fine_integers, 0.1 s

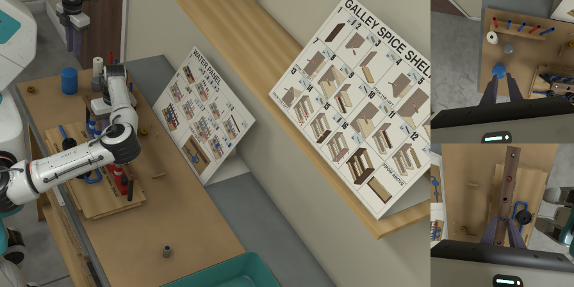R 434 -7 155, 0 0 -100, -100 -1 0, 29. L 453 413 203, 0 0 -100, 30 -95 0, 25. Base. Camera -77 -1211 1452, 44 57 -69, 87 -48 15
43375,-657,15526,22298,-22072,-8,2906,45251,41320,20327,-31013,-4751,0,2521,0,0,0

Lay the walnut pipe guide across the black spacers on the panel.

43366,-677,14412,22309,-22058,-12,0,45256,41314,20325,-31013,-4750,1,2521,-6,0,1
